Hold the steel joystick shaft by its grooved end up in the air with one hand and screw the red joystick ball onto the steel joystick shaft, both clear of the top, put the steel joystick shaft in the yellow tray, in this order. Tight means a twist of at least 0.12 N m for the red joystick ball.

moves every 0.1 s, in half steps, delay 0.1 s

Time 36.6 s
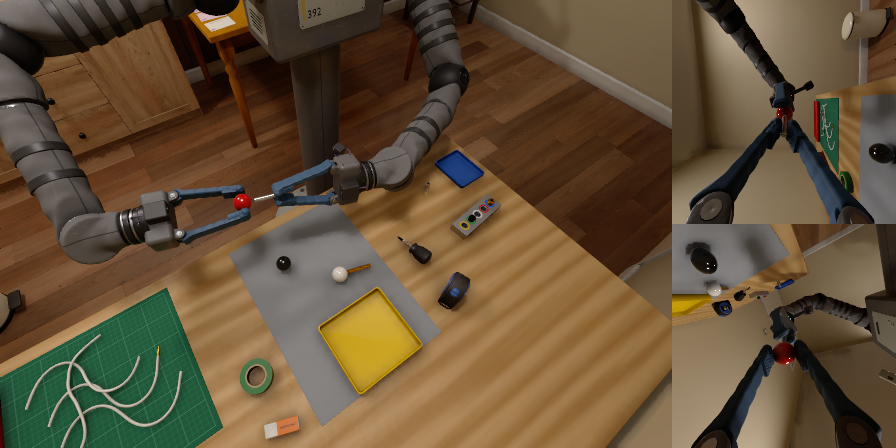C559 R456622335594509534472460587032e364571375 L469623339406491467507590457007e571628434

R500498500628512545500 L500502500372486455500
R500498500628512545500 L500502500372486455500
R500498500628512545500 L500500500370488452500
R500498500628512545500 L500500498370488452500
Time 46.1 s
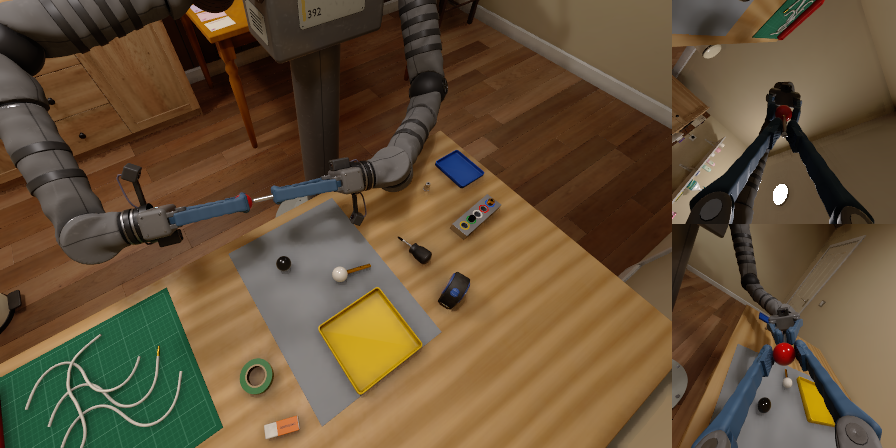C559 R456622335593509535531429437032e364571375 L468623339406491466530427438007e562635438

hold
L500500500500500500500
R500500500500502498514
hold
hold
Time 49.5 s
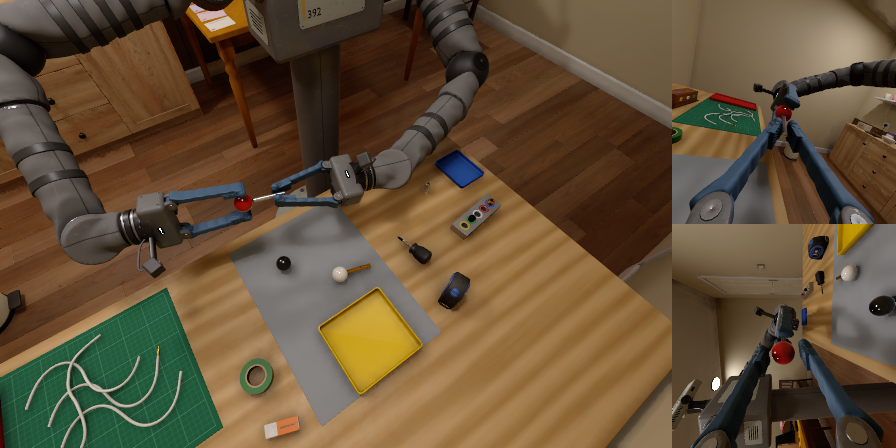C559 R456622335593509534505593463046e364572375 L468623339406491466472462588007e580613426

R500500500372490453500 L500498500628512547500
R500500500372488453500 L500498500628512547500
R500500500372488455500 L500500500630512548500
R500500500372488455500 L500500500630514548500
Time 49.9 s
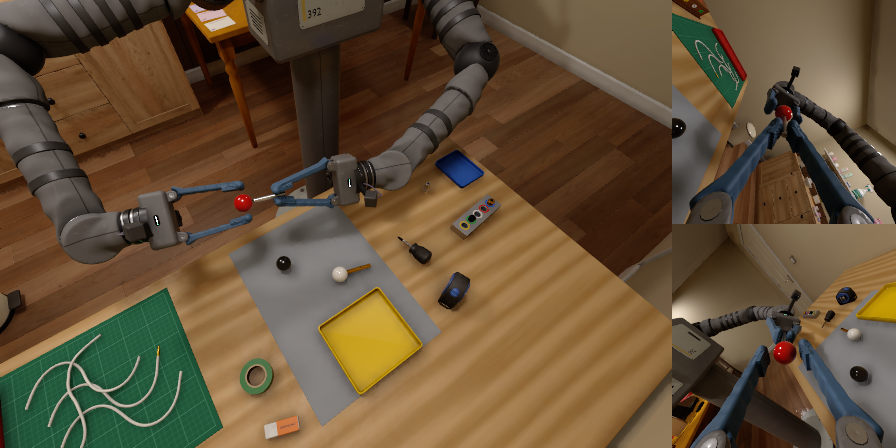C559 R456622335594509534529536411046e364571376 L469623339406491466496406535007e581605423

R498500500380488455500 L500500500622512545500
R500500500417492469500 L500500500585508531500
R500500500457496484500 L500500500
L500500500
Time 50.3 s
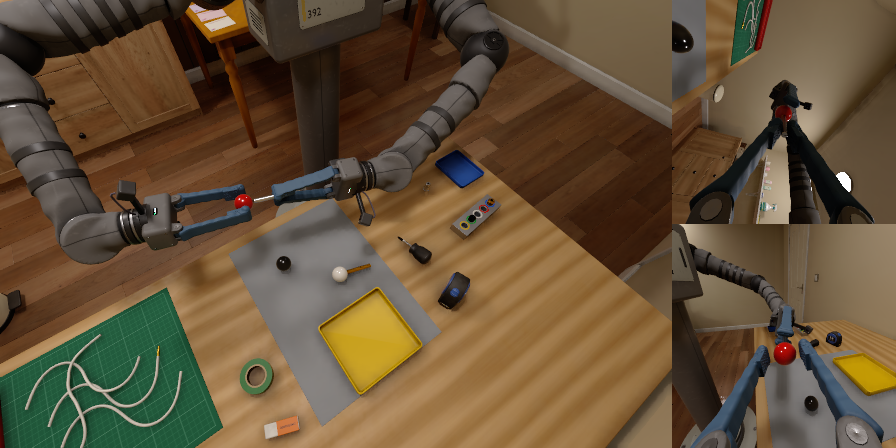C559 R456622335594509534535479409046e364571376 L469623339406491466516403479007e581599420

hold
L500500500500500500500
R500500500500500500460
R500500500500500500460
R500500500500500500460
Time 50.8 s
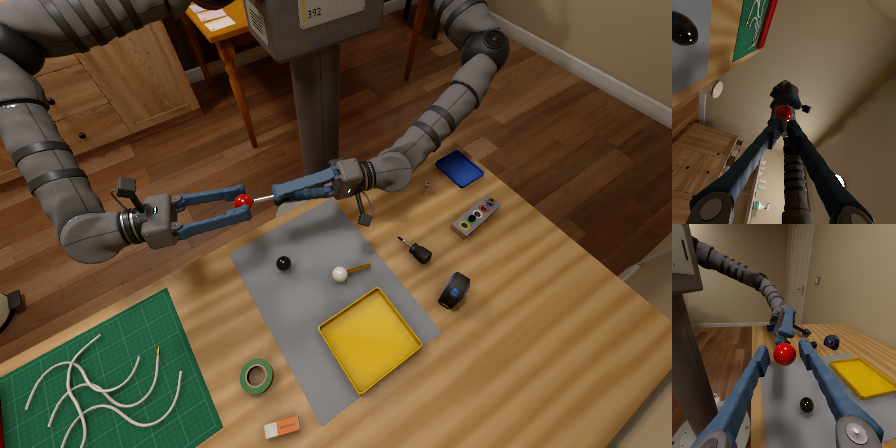C559 R456622335594509534535477409041e364571376 L469623339406492466517404478007e581599420

R500500500500500500460
hold
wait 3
R500500500508500503500 L500500500494498499500
R500500500543504516500 L500500500457496486500
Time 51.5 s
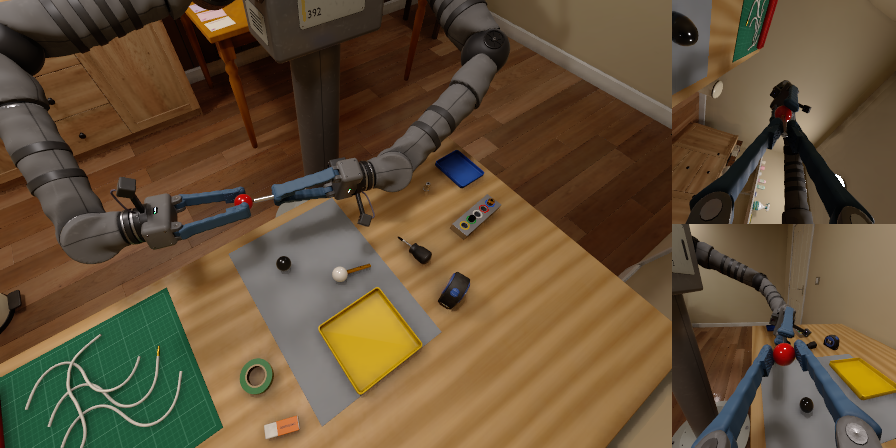C559 R456622335594509534535478409032e364571376 L469623339406492466516404479007e581599420

R500500500583508531500 L500498500417492469500
R500500500612510542500 L500498500386490458500
R500500500622512545500 L500500500374488455500
R500502500626512547500 L500500498372488455500
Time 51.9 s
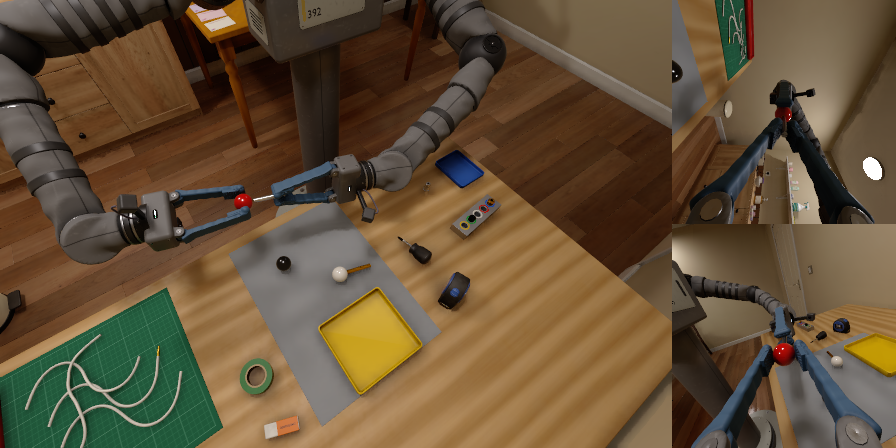C559 R456622335593508534531529409032e364572375 L469623339406492466499404527007e581605422

R500502500626512547500 L500500498372486455500
R500502500626512549500 L500500500372486455500
R500502500626512549500 L500500500372486455500
R500502500626512549500 L500498500372486453500
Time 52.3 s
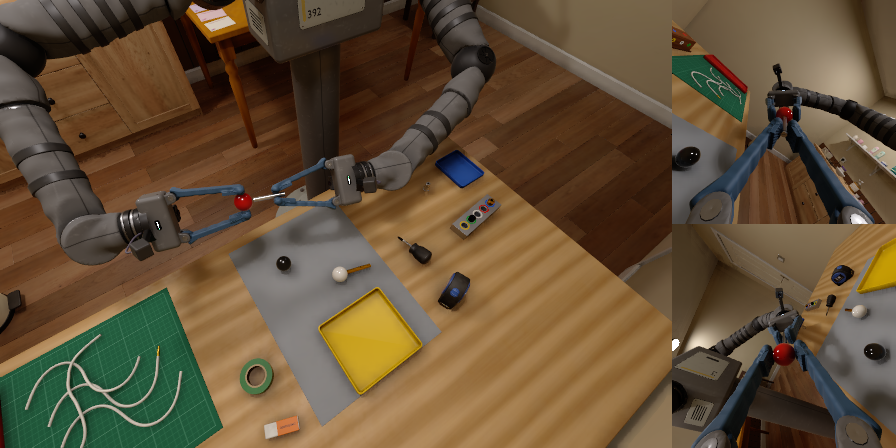C559 R456622335593508535509589455032e364572375 L469623339406491466474454585007e580613426

R500502500628512549500 L500498500372486453500
R500502500628512549500 L500498500370486452500
R500502500627512551500 L500498500370488452500
R500502500625512551500 L498498500372488453500
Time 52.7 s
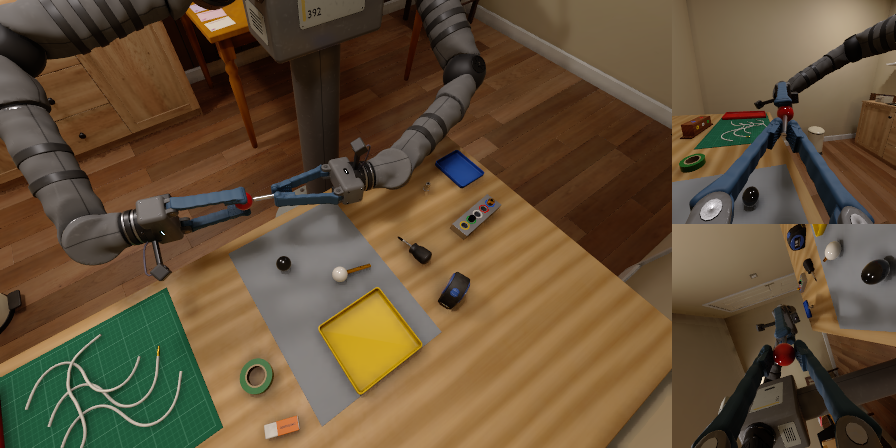C559 R457622335594507534482594530032e364572375 L469623339406491466465534587007e577619430

R500502500626510549500 L500498500372488453500
R500502502626510549500 L500498500372488453500
R500502502628510547500 L500500500370488454500
R500502502628510549500 L500500500370488454500
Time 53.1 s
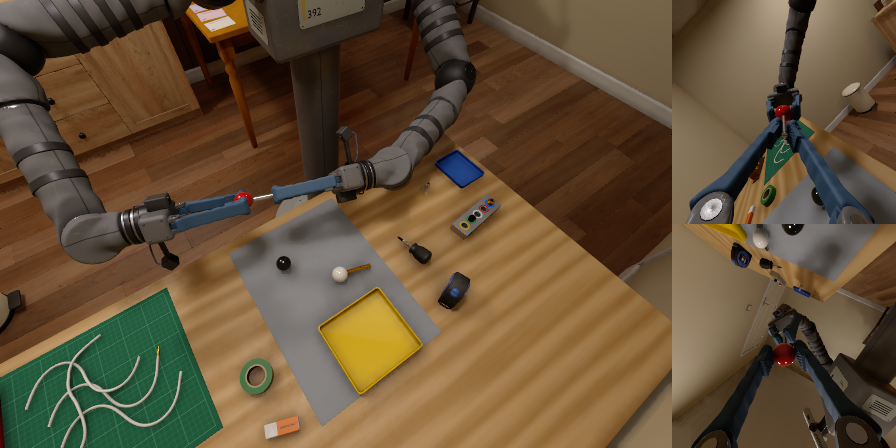C559 R457622335594508534466539586032e364571376 L469623339406492466480592533007e574624432

R500500500628510547500 L500500500370488454500
R500500500626510547500 L500500498372486453500
R500500500626512547500 L500500498372486453500
R500500500628512547500 L500500500372488455500
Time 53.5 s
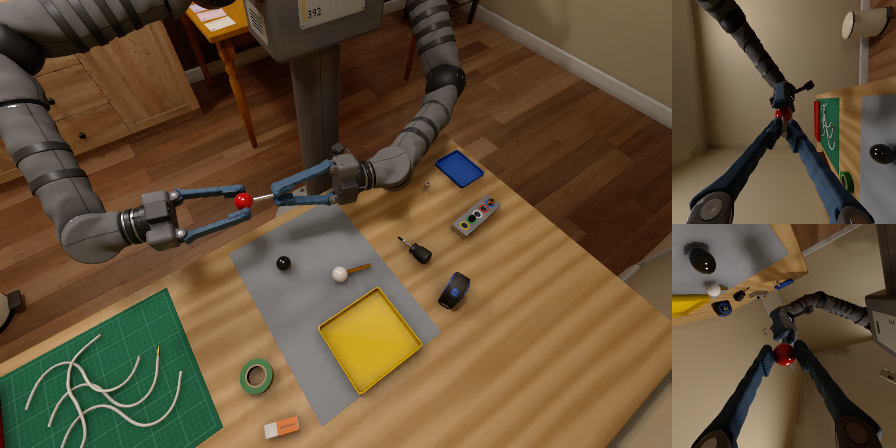C559 R456622335594509534472460587032e364571376 L468623339406492466507590457007e570629435

R500498502628512545500 L500500500372488455500
R500498500628510545500 L500502500370488454500
R500498500628510545500 L500502500370488452500
R500500500628512545500 L500502500370488452500
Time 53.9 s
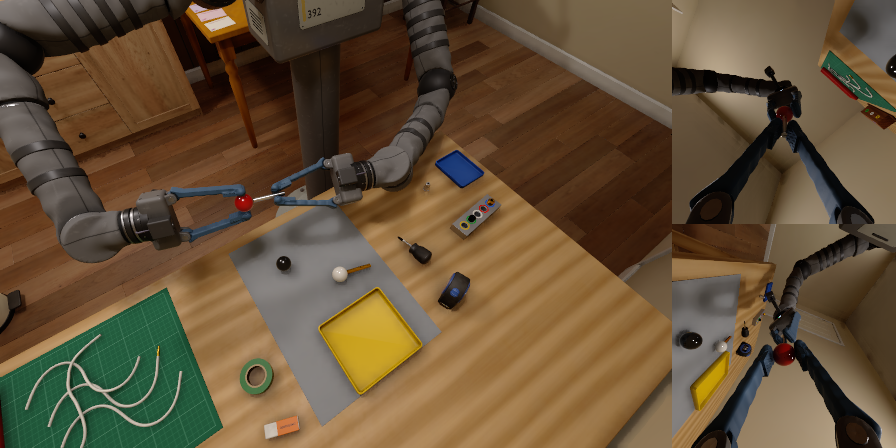C559 R456622335594509534497406534032e364571376 L468623339406491466530530409007e565633437

R500498500628512545500 L500502500372488453500
R500498500628512545500 L500500500372488453500
R500498500620512543500 L500500500378488455500
R500498500585508529500 L500500500413492469500
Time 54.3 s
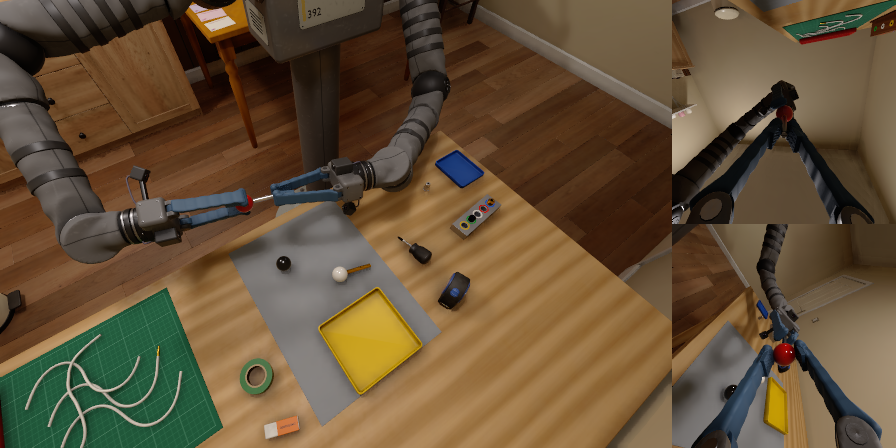C559 R456622335593509534524412459032e364571376 L468623339406491466534450420007e562635438

R500500500545504515500
hold
hold
L500500500
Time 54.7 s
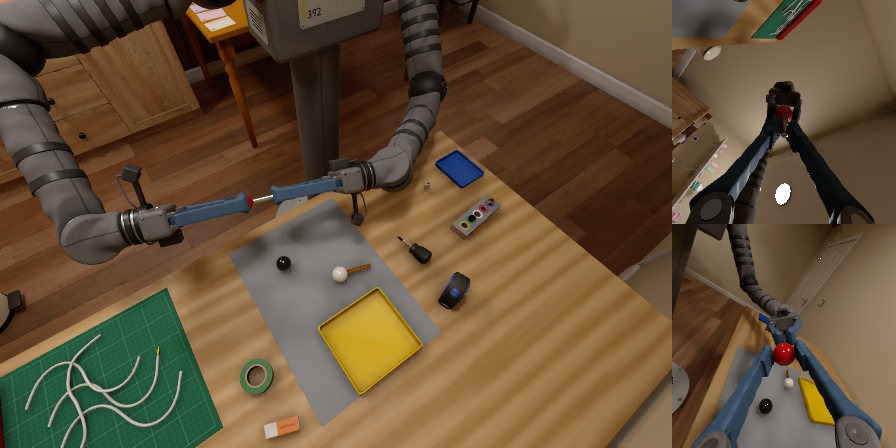C559 R457622335593509535530429436032e364572375 L468623339406491466529427438007e562635438

R500500500500502500514
hold
hold
L500500500500498500500
hold
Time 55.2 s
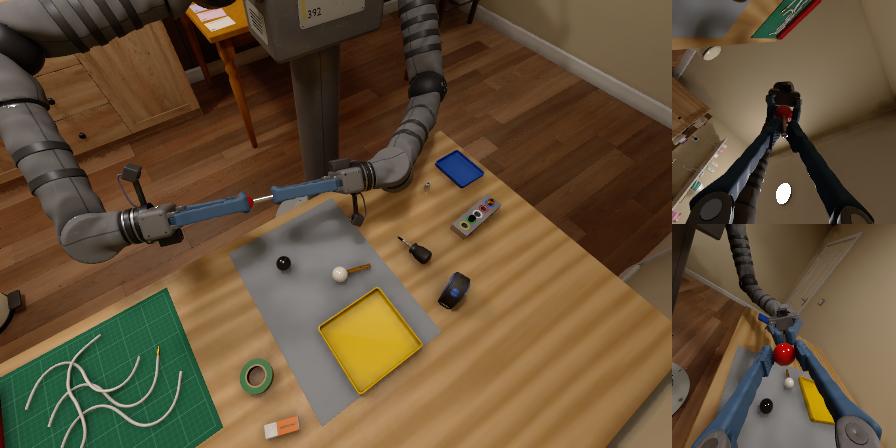C559 R457622335594509534530429436044e364571376 L468623339406491466529427438007e562635438

hold
L500500500498500500500
hold
R500500500492498497500 L500500500506502503500
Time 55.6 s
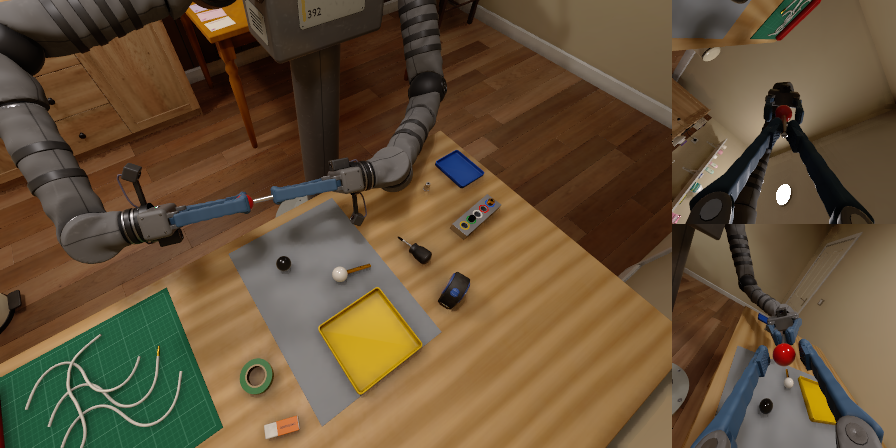C559 R457622335594509534530429436047e364571376 L468623339406491466529426439007e562635438

R500500500457496484500 L500500500543504514500
R500500500417492469500 L500500500585508531500
R500500500388490458500 L500498500614510542500
R500500500376488455500 L500498500626512547500
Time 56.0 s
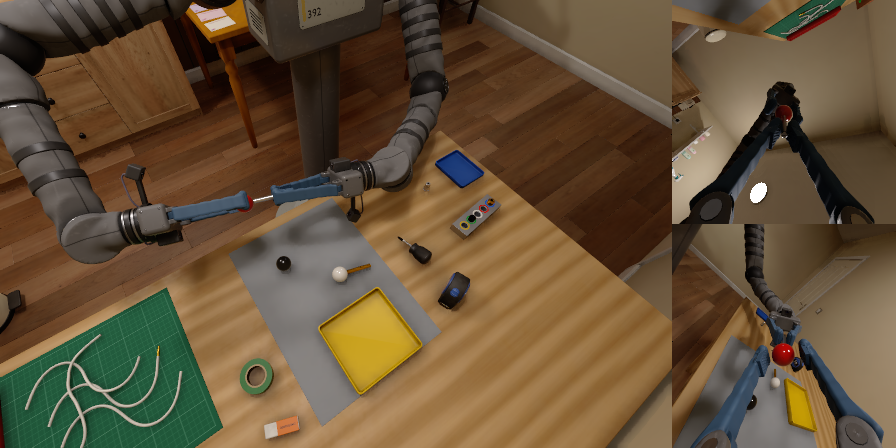C559 R456622335594509534520407470047e364571376 L468623339406491466535461415007e563634438

R500500500374488455500 L500500500628512547500
R500498500374488455500 L500500500628512547500
R500498500374488453500 L500500500628512547500
R500500500372488453500 L500500500628512547500
